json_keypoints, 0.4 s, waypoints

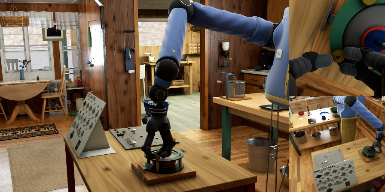R 798 173 934, 3 3 -100, -83 -56 -4, 14, tips 0 -19 157, 15 20 160, -15 16 159. Base. Camera 1014 1394 1396, -13 -98 -17, -99 14 -3
{"arm": {"points": [793.7, 169.7, 1053.8, 811.6, 182.4, 934.6, 783.6, 163.4, 933.2], "thumb": [0.0, -18.5, 157.4], "index": [15.2, 19.7, 160.5], "middle": [-15.2, 16.0, 158.5]}, "base": [0.0, 0.0, 0.000]}

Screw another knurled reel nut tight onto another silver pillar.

{"arm": {"points": [795.1, 166.9, 1052.7, 795.7, 189.3, 933.7, 793.5, 155.8, 932.1], "thumb": [0.0, -19.1, 157.6], "index": [15.2, 19.8, 160.4], "middle": [-15.2, 16.5, 158.9]}}
